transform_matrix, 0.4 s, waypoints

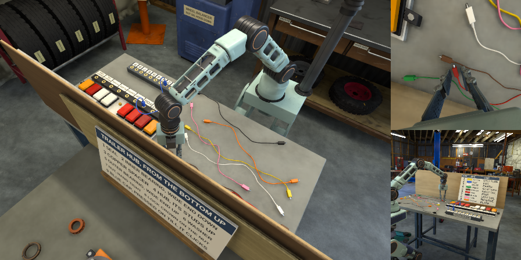R 611 -168 26, 8 6 -99, -65 76 0, 28. Base. Camera 941 139 836, -50 -31 -81, -56 83 3
matrix: -0.758 -0.647 0.084 0.611 -0.643 0.763 0.065 -0.168 -0.105 -0.005 -0.994 0.026; gripper: 0.028
base: 0.000 0.000 0.000

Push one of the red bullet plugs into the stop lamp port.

matrix: -0.758 -0.647 0.080 0.611 -0.643 0.763 0.072 -0.167 -0.108 0.003 -0.994 0.025; gripper: 0.000
